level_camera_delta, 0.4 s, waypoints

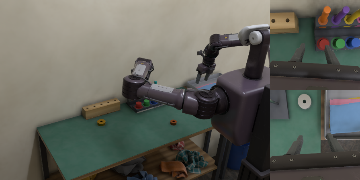R 442 893 1755, -11 98 17, 82 0 58, 65. L 35 941 1591, -17 91 39, 91 0 40, 52. Base. Camera 1038, 2 49 87, 100 -4 0

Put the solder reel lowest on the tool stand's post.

R463518528508500506505 L429500454500507500507 B500500500
